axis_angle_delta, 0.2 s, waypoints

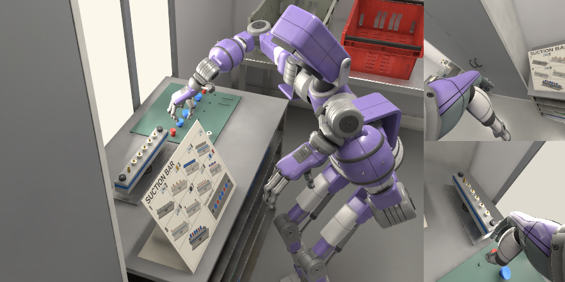R 441 -403 914, 0 -1 -100, 98 -20 1, 32, tips 15 23 124, 23 70 126, 6 71 125, -10 40 66. L 434 388 1221, 0 0 -100, -100 0 0, 96, tips 15 12 123, 21 -106 124, 4 -106 125, -13 -107 122. Base. Camera 911 1103 2033, -29 -73 -62, -93 37 0

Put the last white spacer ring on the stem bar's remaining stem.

right position: -4.8 -0.9 -0.7; rotation: 0.54 0.22 0.81 0.9; gripper: 3.2; thumb: 0.0 0.0 0.0; index: 0.0 0.0 0.0; middle: 0.0 -0.1 0.0; ring: -0.1 0.0 0.0
left position: 0.0 0.0 0.0; rotation: 0.48 0.77 0.42 0.2
base: 0.0 0.0 0.0
